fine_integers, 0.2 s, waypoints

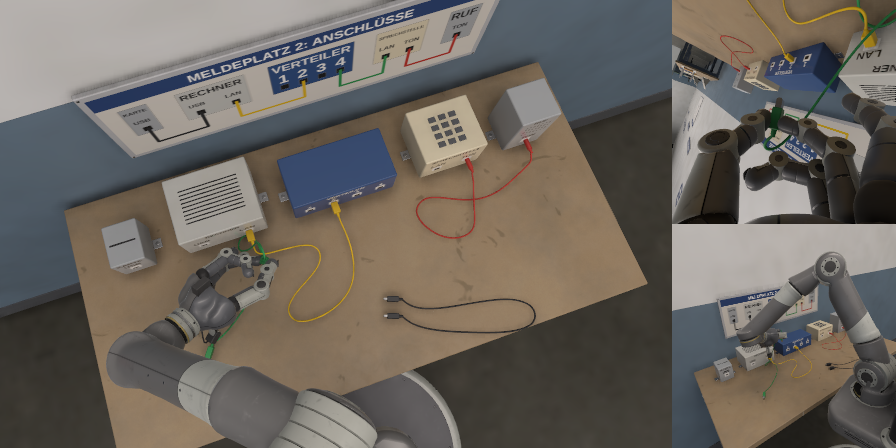R 567 -44 1046, 22 -86 -45, 87 38 -30, 6, tips 0 -27 181, 30 78 177, 0 2 170, -30 -25 119. Base. Camera 346 -74 2025, 20 -14 -97, -56 -83 1
56715,-4386,104574,10340,19485,-9981,580,0,-2670,18111,3034,7760,17737,0,240,17030,-3034,-2508,11948,0,0,0

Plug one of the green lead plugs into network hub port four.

57069,-7143,105306,11284,18009,-9264,0,0,-1633,17851,3034,7796,17729,0,-1027,16285,-3034,-2476,12002,0,0,1
